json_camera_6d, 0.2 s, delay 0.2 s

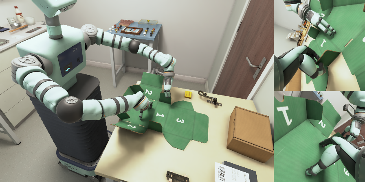R 46 121 901, 1 76 65, 51 -56 65, 81, tips 13 -10 102, 18 89 104, 3 90 104. L 189 34 947, 26 79 56, 25 -61 75, 0, tips 15 -29 90, 16 -46 92, 6 -36 62. Base. Camera 677, 1 -77 -63
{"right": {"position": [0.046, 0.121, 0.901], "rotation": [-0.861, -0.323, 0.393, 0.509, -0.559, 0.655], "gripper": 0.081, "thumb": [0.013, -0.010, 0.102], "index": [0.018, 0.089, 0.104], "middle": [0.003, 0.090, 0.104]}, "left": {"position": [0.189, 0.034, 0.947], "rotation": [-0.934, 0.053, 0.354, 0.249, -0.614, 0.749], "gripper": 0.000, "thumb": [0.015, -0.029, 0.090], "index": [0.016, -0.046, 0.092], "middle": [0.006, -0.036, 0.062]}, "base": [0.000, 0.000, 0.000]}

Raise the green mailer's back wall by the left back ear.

{"right": {"position": [0.045, 0.134, 0.910], "rotation": [-0.861, -0.330, 0.386, 0.508, -0.541, 0.670], "gripper": 0.071, "thumb": [0.013, -0.006, 0.103], "index": [0.018, 0.089, 0.104], "middle": [0.003, 0.086, 0.107]}, "left": {"position": [0.191, 0.036, 0.948], "rotation": [-0.935, 0.050, 0.352, 0.249, -0.615, 0.749], "gripper": 0.000, "thumb": [0.015, -0.031, 0.090], "index": [0.016, -0.044, 0.091], "middle": [0.005, -0.037, 0.063]}, "base": [0.000, 0.000, 0.000]}
